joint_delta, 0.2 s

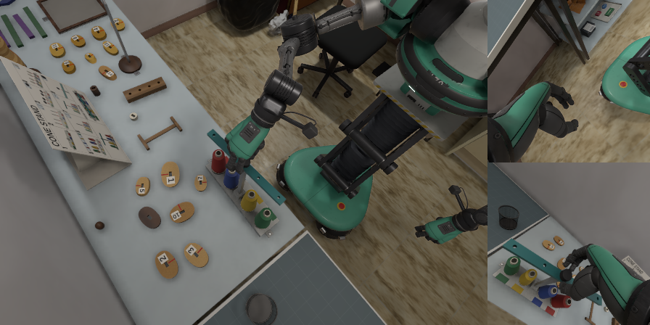R joints 62 31 -45 87 41 -83 30, 614 -154 1059, -1 -1 -100, 99 10 -1, 31, tips 15 24 124, 24 71 126, 6 69 125, -10 43 58, -22 40 53. L joints -36 93 -41 119 164 23 -87, 118 364 716, -33 8 -94, -91 24 33, 30, tips 15 -24 124, 24 -69 125, 7 -69 126, -10 -40 66, -22 -39 59. Torso joints 329. Base. Camera 835 40 1698, -31 -28 -91, -78 62 7

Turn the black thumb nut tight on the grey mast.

R508510531424698564150501t500499500i499499500m500501500r500498505l500499503 L500500500500501500499501t500500500i500500500m500500500r500500500l500500500 B500500500
